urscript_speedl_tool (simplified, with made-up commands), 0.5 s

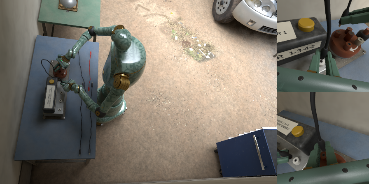R -299 1733 943, -62 55 -56, -68 -2 73, 14. L -224 1771 838, -71 54 45, 54 0 84, 14. Base. Camera 1924, 24 88 41, 96 -26 0

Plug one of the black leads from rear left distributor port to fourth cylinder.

right: speedl(in_tool([-0.025, -0.013, 0.000, 0.00, 0.00, 0.03]), a=5)
right: rq_move(255)
left: speedl(in_tool([-0.022, 0.007, 0.014, 0.00, 0.00, 0.00]), a=5)
left: rq_move(255)
set_base([0.000, 0.000, 0.000])
